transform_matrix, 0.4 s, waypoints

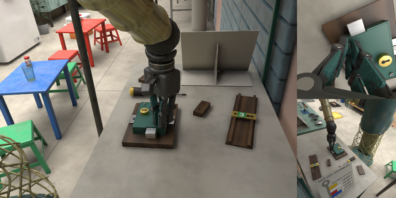R 704 -122 862, -2 1 -100, -59 80 2, 8. Camera 638 -699 1276, 4 85 -52, 99 -10 -8
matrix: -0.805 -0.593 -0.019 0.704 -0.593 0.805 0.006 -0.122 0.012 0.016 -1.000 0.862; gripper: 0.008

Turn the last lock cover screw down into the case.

matrix: -0.995 0.094 -0.013 0.705 0.094 0.996 0.007 -0.128 0.014 0.005 -1.000 0.861; gripper: 0.000
